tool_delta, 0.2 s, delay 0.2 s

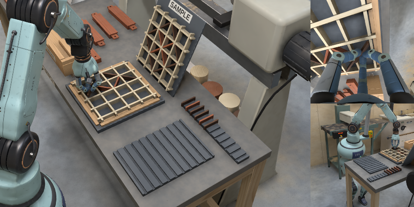R -259 1033 1111, 3 100 2, -98 2 22, 1, tips 0 -10 146, 5 5 144, -5 5 144. Base. Camera 1092, 0 71 70, 100 1 0

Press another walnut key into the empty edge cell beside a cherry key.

R501500509500500500527t500526483i473482475m527482476 B500500500
